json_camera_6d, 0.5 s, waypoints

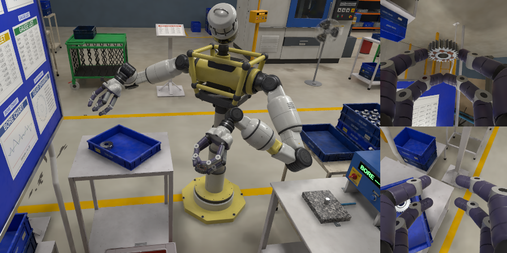R -635 -123 1906, -62 78 -6, -59 -42 69, 54, tips 29 -40 235, 29 39 234, -29 39 234, -29 -40 235. L 62 202 1484, -55 78 -31, 80 39 -45, 62, tips 30 43 234, 29 -45 234, -29 -10 225, -29 10 225. Camera 1063, 4 -87 -49
{"right": {"position": [-0.635, -0.123, 1.906], "rotation": [-0.512, -0.468, -0.720, -0.590, -0.418, 0.691], "gripper": 0.054, "thumb": [0.029, -0.040, 0.235], "index": [0.029, 0.039, 0.234], "middle": [-0.029, 0.039, 0.234], "ring": [-0.029, -0.040, 0.235]}, "left": {"position": [0.062, 0.202, 1.484], "rotation": [0.233, 0.491, 0.839, 0.804, 0.388, -0.450], "gripper": 0.062, "thumb": [0.030, 0.043, 0.234], "index": [0.029, -0.045, 0.234], "middle": [-0.029, -0.010, 0.225], "ring": [-0.029, 0.010, 0.225]}}

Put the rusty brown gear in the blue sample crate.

{"right": {"position": [-0.635, -0.123, 1.906], "rotation": [-0.511, -0.469, -0.720, -0.593, -0.413, 0.691], "gripper": 0.054, "thumb": [0.029, -0.039, 0.235], "index": [0.029, 0.040, 0.235], "middle": [-0.029, 0.040, 0.235], "ring": [-0.029, -0.040, 0.235]}, "left": {"position": [-0.092, 0.139, 1.592], "rotation": [0.378, 0.579, 0.723, 0.584, 0.457, -0.671], "gripper": 0.048, "thumb": [0.030, 0.009, 0.223], "index": [0.029, 0.003, 0.217], "middle": [-0.029, 0.000, 0.220], "ring": [-0.029, 0.001, 0.220]}}
